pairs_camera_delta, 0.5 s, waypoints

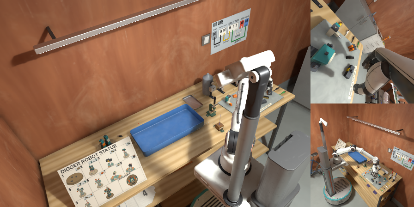R 800 -68 1690, 19 93 30, 96 -24 13, 53, tips 21 15 176, 22 118 178, 9 62 105, -14 57 94, -30 55 85. Base. Camera 1251, -12 -75 -65

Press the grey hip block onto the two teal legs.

position x=+16 y=+23 z=+25 rotation rx=+0.4 ry=+1.2 rz=-0.3 grip=+1 thumb thumb_x=+1 thumb_y=-1 thumb_z=+0 index index_x=+0 index_y=+0 index_z=+0 middle middle_x=+0 middle_y=+0 middle_z=+0 ring ring_x=+0 ring_y=+0 ring_z=+0 little little_x=+0 little_y=+0 little_z=+0 | base forward=+0 left=+0 turn_left=+0.0
